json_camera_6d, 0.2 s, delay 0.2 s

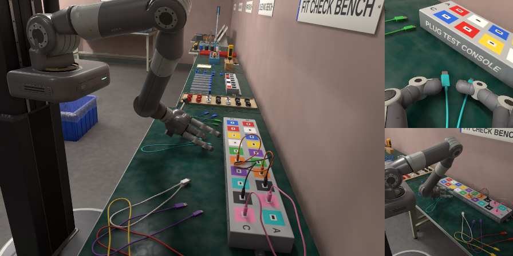R 32 31 1213, 72 43 55, 50 22 -84, 22, tips 0 -23 158, 30 125 157, 0 22 160, -30 124 157. Base. Camera 1280, 6 -92 -39
{"arm": {"position": [0.032, 0.031, 1.213], "rotation": [0.479, -0.876, 0.060, 0.504, 0.218, -0.836], "gripper": 0.022, "thumb": [0.000, -0.023, 0.158], "index": [0.030, 0.125, 0.157], "middle": [0.000, 0.022, 0.160], "ring": [-0.030, 0.124, 0.157]}, "base": [0.000, 0.000, 0.000]}

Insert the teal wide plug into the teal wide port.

{"arm": {"position": [0.036, 0.043, 1.222], "rotation": [0.495, -0.867, 0.057, 0.492, 0.225, -0.841], "gripper": 0.022, "thumb": [0.000, -0.024, 0.158], "index": [0.030, 0.125, 0.156], "middle": [0.000, 0.022, 0.160], "ring": [-0.030, 0.125, 0.157]}, "base": [0.000, 0.000, 0.000]}
